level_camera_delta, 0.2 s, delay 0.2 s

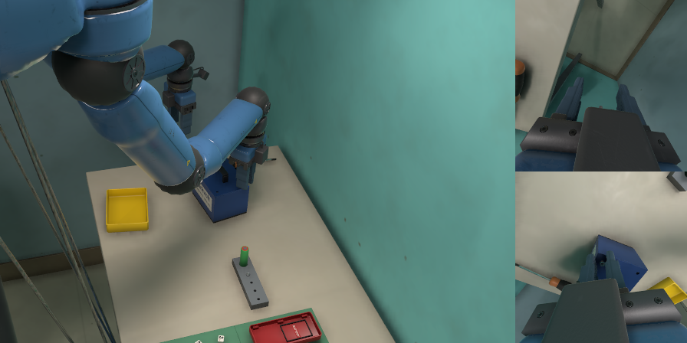R 53 971 1160, 0 100 -1, -47 -1 -89, 18. L -134 1016 1442, 0 100 0, -60 0 80, 55. Base. Camera 1076, 5 63 78, 100 -9 0

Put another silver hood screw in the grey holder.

R500500500501500500482 L500500500 B500500500
